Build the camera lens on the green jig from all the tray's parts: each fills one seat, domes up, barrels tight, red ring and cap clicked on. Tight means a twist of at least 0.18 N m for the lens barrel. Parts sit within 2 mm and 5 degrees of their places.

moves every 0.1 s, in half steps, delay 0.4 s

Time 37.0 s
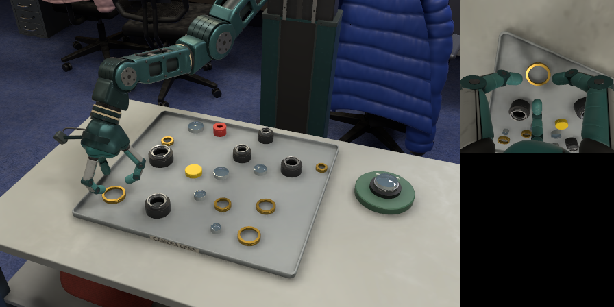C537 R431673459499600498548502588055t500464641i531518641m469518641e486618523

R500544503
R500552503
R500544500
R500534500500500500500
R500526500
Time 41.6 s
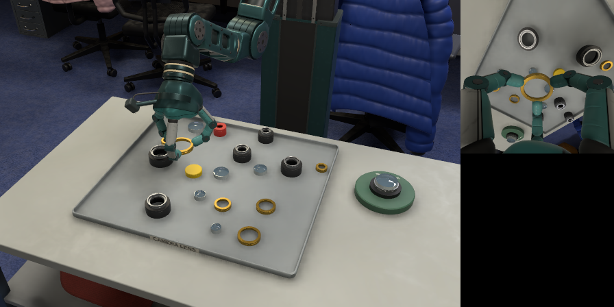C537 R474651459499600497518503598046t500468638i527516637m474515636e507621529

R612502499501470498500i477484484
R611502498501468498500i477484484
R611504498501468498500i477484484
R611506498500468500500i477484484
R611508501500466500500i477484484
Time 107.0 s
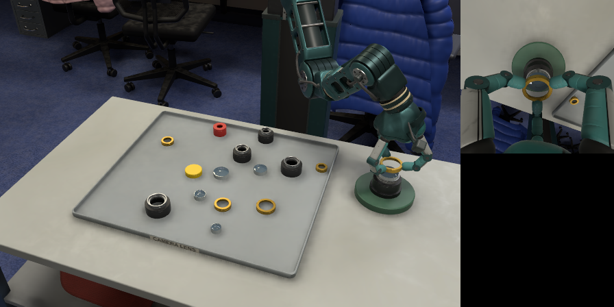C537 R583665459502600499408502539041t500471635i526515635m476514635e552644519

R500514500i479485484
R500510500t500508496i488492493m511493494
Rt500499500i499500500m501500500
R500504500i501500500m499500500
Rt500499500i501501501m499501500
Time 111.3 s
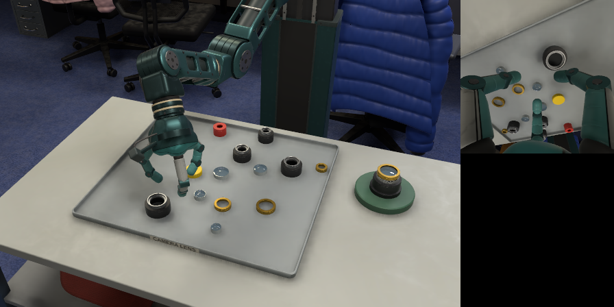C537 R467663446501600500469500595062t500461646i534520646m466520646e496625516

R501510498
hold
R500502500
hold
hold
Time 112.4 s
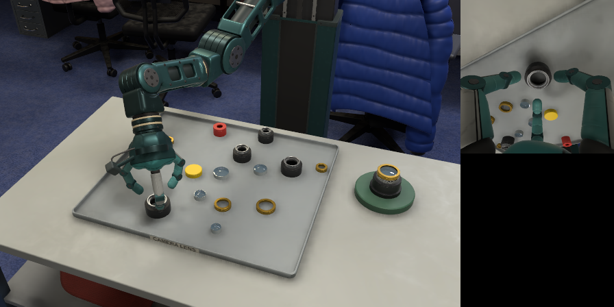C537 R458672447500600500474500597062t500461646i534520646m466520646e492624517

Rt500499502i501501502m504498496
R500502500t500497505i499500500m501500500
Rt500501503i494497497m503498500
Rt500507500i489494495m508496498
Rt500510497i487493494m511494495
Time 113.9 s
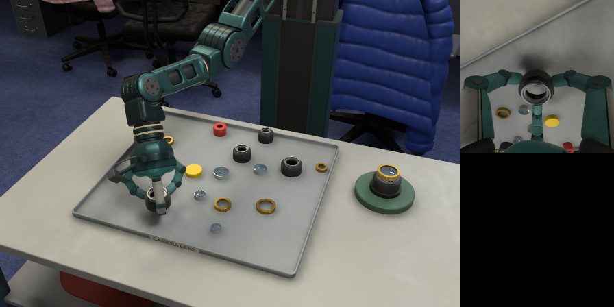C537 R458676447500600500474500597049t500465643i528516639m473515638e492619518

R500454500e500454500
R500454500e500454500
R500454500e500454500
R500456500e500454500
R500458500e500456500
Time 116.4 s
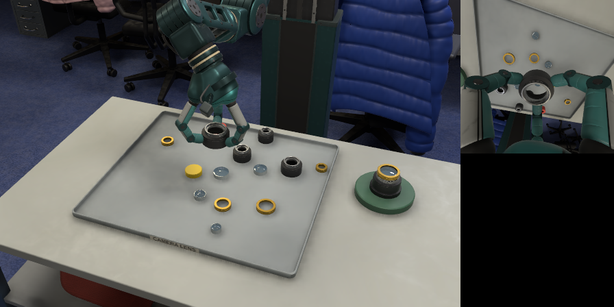C537 R492638451500600499416500554049t500465643i528516639m473515638e506600517

R611512508500478500500
R609514509500474500500
R609516509501470498500
R609520509501468498500
R609520509501466498500
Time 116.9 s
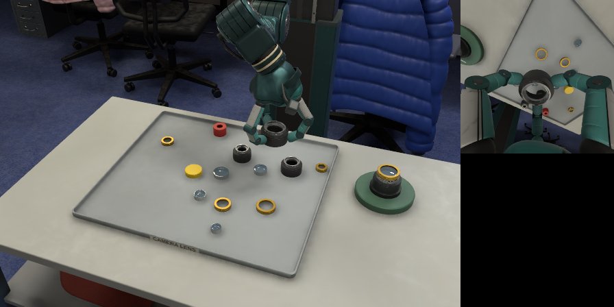C537 R521640453500600500403500525048t500465643i528516639m473515638e520607517

R608522508498460499500
R606526507498456499500
R605530508500452500500
R601534508501448498500t500510496m509495497
R589538506501442498500
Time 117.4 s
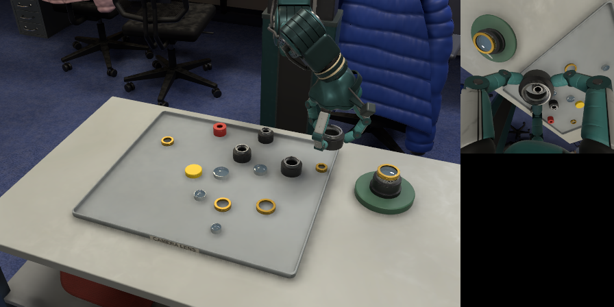C537 R547644455500600500400500502048t500465643i528516639m473515638e535609517

R572540505498442499500
R548538504498452499500
R526536503500464497500
R508526499501480498500
R500516500
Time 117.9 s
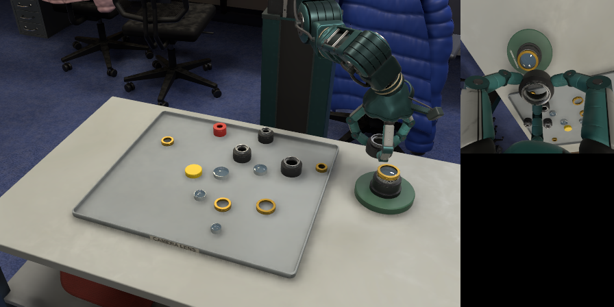C537 R576653458500600500411500455049t500465643i528516639m473515638e549605514

R500508500
hold
R500502500
hold
hold
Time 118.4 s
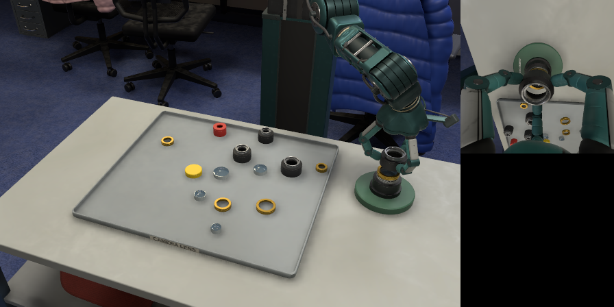C537 R583661458500600501427501432049t500465643i528516639m473516638e554598510

hold
hold
R496510499t500510495m510494495
R491524498t500511495i489494496
R493528499m511494495
R497526498
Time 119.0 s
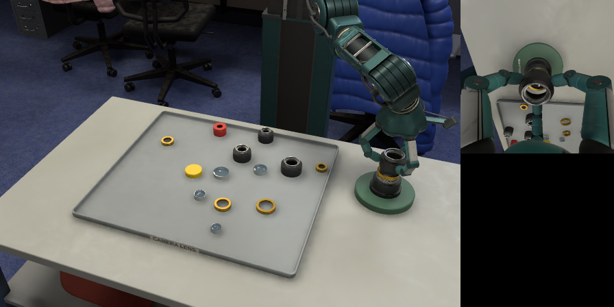C537 R583662458500600501426501432049t500465643i528516639m473516638e554598510

R500522500i488493495
R500516500498506499500
R500508503498538499500
R499502502499572502500
R499502502499596502500
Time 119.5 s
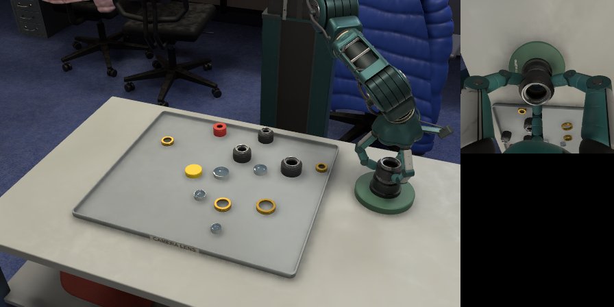C537 R582668458500600501426501432048t500466643i528516639m473515638e553597509

R498502503500610500500
R499502504500618500500
R499502504500622500500
R499502504500624500500t500506498i493496498m506497498
R499502504500624500500t500501500i499500500m501500500
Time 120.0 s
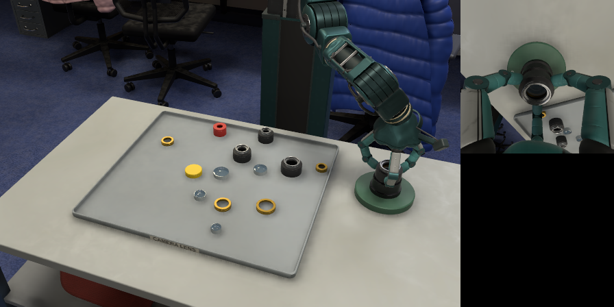C537 R582669458500600500402500479048t500466643i528516639m473515638e551608517

R500502503497602500500t500499501i501500501m499500500
R500502503497556500500t500499503i501501503m499501500
Rt500499503i502501504m498501500
R500502500t500498504i502501505m498501501
Rt500497504i503502505m493504508
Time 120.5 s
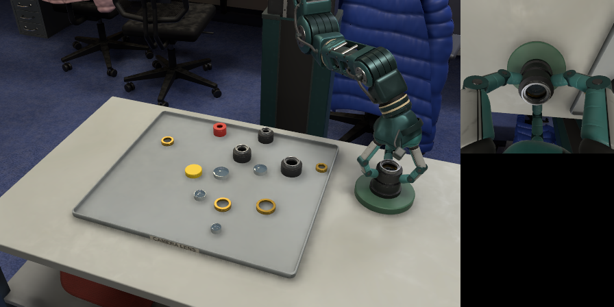C537 R583669459501600501435500576050t500464643i529517640m473516638e550620533

Rt500498501i502501502
Rt500499499
R502498501500478500500t500502496i501501499m500500501
R504496498502434501500t500501498
R501494496502398501500
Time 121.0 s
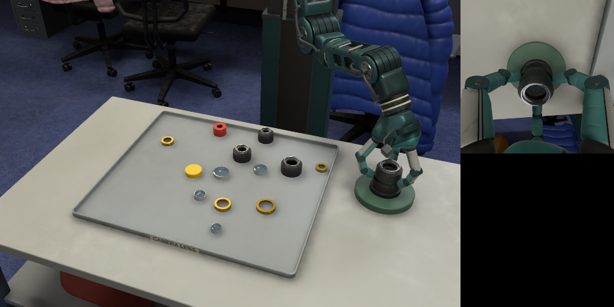C537 R583670459500600500446501584060t500460649i533519646m467519643e551622536

R499496494500382500500
R500498497501378498500
R500498497501376498500
R500498497501380498500t500503496i496498494m504498494
R501498498501386498500t500505493i496497493m505497493
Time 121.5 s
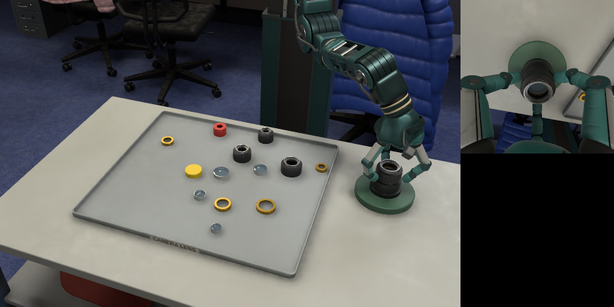C537 R583669459499600500412499547062t500461646i534520645m466520646e550619532

R500498500501404498500t500504494i496498493m504498493
R500498500501478498500t500502496i499499498m504498495
R502500501500556500500t500501498i500500501m500500501
R500500503500602500500i499499500m502499500
R500498503500618500500t500503503i492496497m507496498
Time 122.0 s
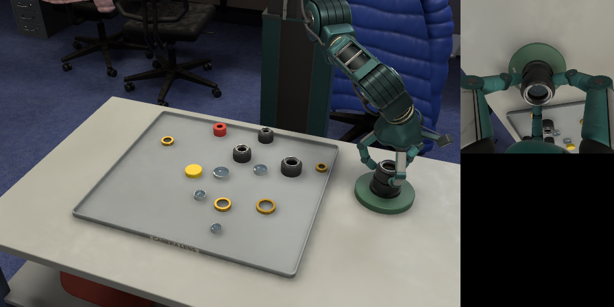C537 R583669458500600500416500446053t500465641i530518640m470517640e552604514

R500500503500624500500t500507502i487492493m513492493
R503502502500624500500t500510498i485492492m514492492
R503500502500622500500t500504498i494496498m505497498
R503500502499618502500t500498498i501501501m498501501
R503500502497552500500t500497500i502501503m498501503
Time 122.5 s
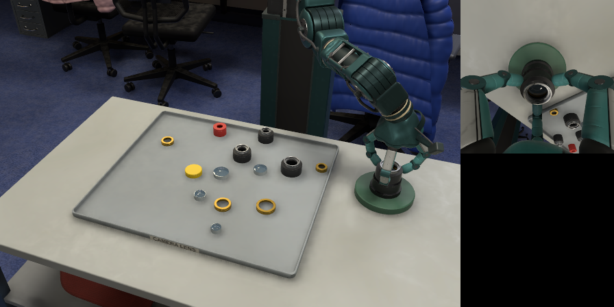C537 R583669458500600500400500505050t500466640i530517639m471517639e550612521

R502500501497458500500t500497502i502501504m497502504
R497502500499398502500t500498503i501501504m497502504
R498502496500378500500t500498504i502501504m497502504
R498500496500376500500i502501504m498501503
R500498497500378500500t500500501i499499498m501499498
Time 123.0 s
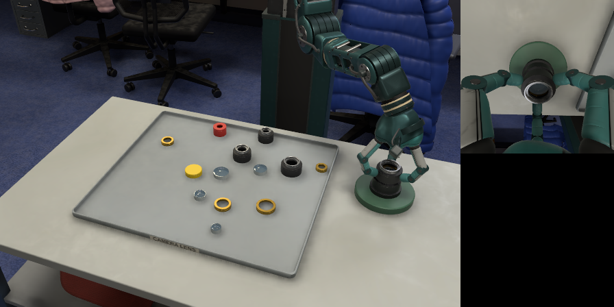C537 R583669459501600500431500573054t500465640i532519641m470517640e551621534

R500498500500382500500t500505495i495497493m505497493
R498498499501388498500t500505491
R500498500503432500500t500503493i496498494m504498495
R500498500502512501500t500501500i498499500m502499500
R500500500500578500500t500502504i492496499m507496499
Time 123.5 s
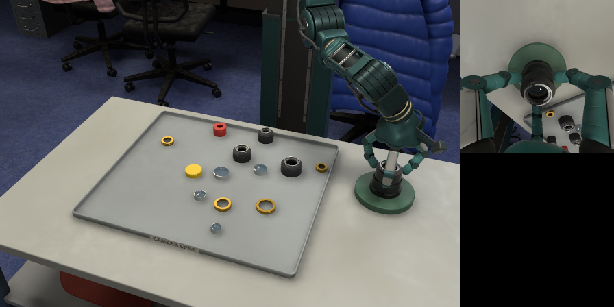C537 R583669458499600499403499475058t500463644i533519644m468519643e550611521

R499498502500610500500t500507502i488493496m513492495
R502500504500622500500t500510499i486492495m515491494
R503502502500624500500t500510497i487492494
R503502502498624499500t500507498i491494496m509494496
R503502502499624502500t500502500i497498499m503498499
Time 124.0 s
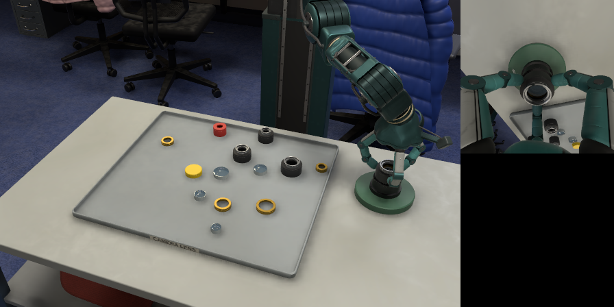C537 R583669458500600500405500470050t500466641i529517639m471517639e551606515

R505500504497602500500t500499501i500500501m500500501
R503502502498518499500t500498501i501501502m499501502
R502502501500432500500t500497503i501501503m498501503
R498502499499386502500t500498503i501500504m497502504
R500500497498378499500t500498504i501500505m497502505
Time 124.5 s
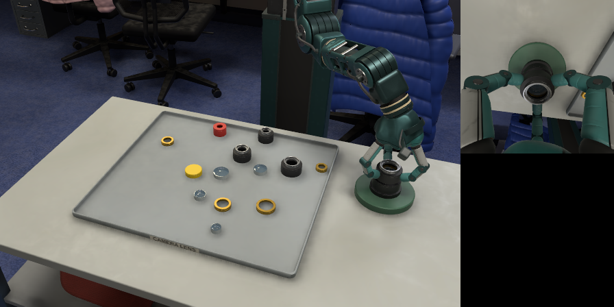C537 R583669458500600501429499570050t500467642i529517640m472516639e550619532

R500498497500378500500
R500498497500380500500t500502498i501500500m502499495
R501498498501384498500t500506490i501501500
R498498499501396498500t500504490m503498494
R498498499501462498500
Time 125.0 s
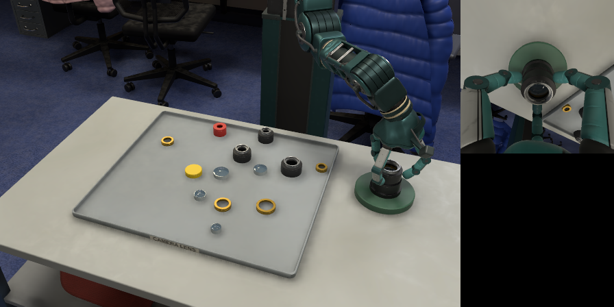C537 R583669459500600500400500510058t500463647i533519646m468519645e550616526

R498500499500544500500t500500501i498499499m502499500
R500500500500598500500t500501505i491495497m508496498
R500500503500616500500t500507503i485491494m513492495
R502500501500622500500t500510499i484491493m514492493
R503500502500622500500t500511496i486492492m513492491
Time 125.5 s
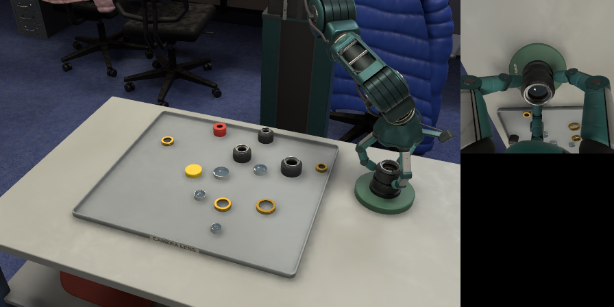C537 R583669458500600500417500444055t500467638i534519646m470517639e553600511

R503500502499622502500t500505498i493496497m507496496
R503500502499622502500t500499500i500500501m500500501
R503500502497570500500t500498501i501501502m499501502
R502500501499476502500t500498503i501501503m498501503
R500502500500406503500t500498503i500500503m498501503
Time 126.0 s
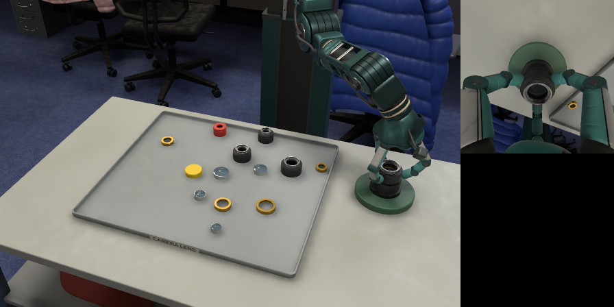C537 R583669459500600501410500543048t500467642i529517644m473516639e550617528

R498500496500380500500t500499503
R498500496500378497500
R500498497501378498500i499499501m500500501
R500498500500380500500t500503495i499499493m502499494
R501498498500386500500t500504491i495497488
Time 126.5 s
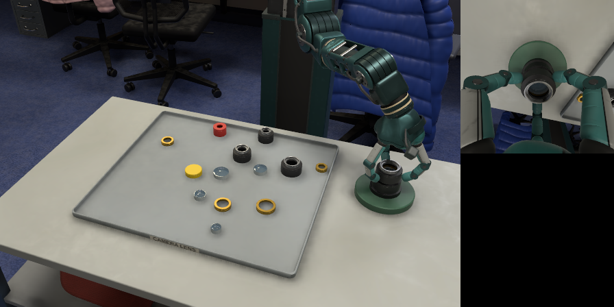C537 R583669459499600500410499543055t500464645i533519648m470517642e550619531

R500498500501416498500t500502492i499499493m501500496
R501498498501496498500i505503505m498501503
R500500500500568500500t500501502i498499500m505497498
R499500502500608500500t500504504i490494496m511493495
R500498503500618500500t500509501i482490489m516491491
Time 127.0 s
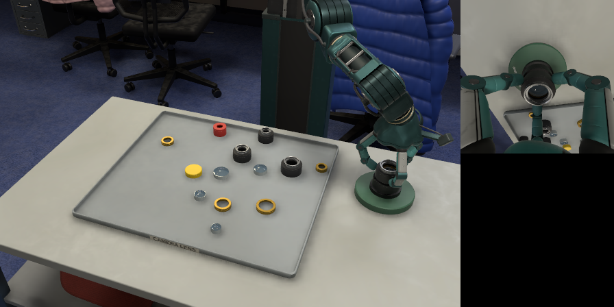C537 R583669459500600500418500443051t500467640i530517641m470517639e552604514

R502498501500622500500t500510497i486492492
R503500502500622500500t500509496i489494495m511493494
R502500504499624502500t500503499i496498499m504498498
R502498504499618502500t500499501i501500501m499500501
R503498502497578500500t500498502i501501502m499501502
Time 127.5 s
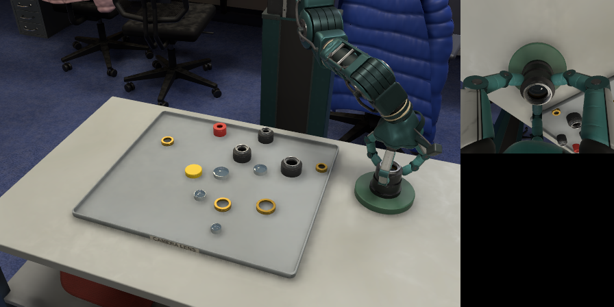C537 R583669458500600500400500509049t500467642i529517641m472516639e550612522

R503500502499532502500t500498503i501501503m498501503
Rt500498503i501501504m498501504
Rt500498504i501500504m498501504
Ri500500503
Rt500499501
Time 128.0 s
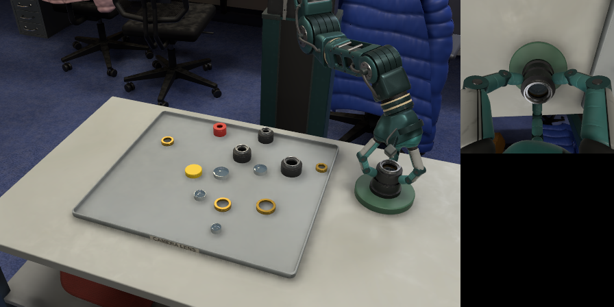C537 R583669458501600500445501583053t500465643i531518643m470517640e551621535

Ri499500500
R497500500
hold
hold
R498500499t500499500i500500498m499501501
Ri501500498
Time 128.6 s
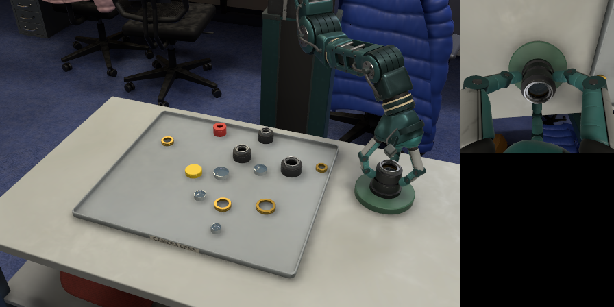C537 R584669459500600500445500584058t500463647i533519648m468518645e552621535

R500500500500478500500t500499499m498501501
R499500502500432500500t500499499
R498500499500396500500i501501500
R498498496500380500500
R500498497501378498500
R500500497501376498500
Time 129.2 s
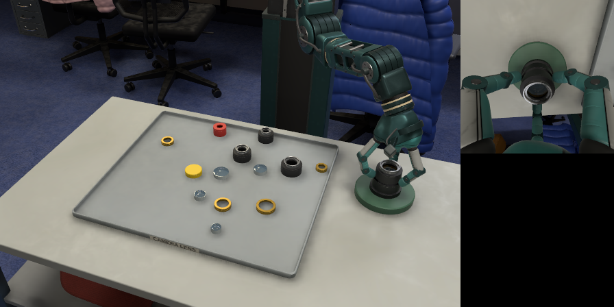C537 R583669459500600500441500581059t500462647i533519646m467519646e551621535

R498500499501382498500t500503495i496498493m504498493
R500498500501390498500t500505492
R500496500501408498500t500504494i496498494m504498494
R502498501501480498500t500502497i501500501m503498496
R500500500500558500500t500502501i498499499m502499499
